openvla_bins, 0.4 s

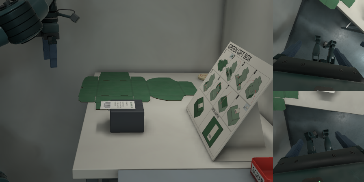R -279 -101 1159, -2 95 30, 39 29 -88, 110. L -408 -228 1355, -2 95 31, 39 29 -87, 110. Base. Camera 487, 2 -95 -30

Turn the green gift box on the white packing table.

128 128 128 128 128 128 255 128 128 128 128 128 128 255 215 106 158
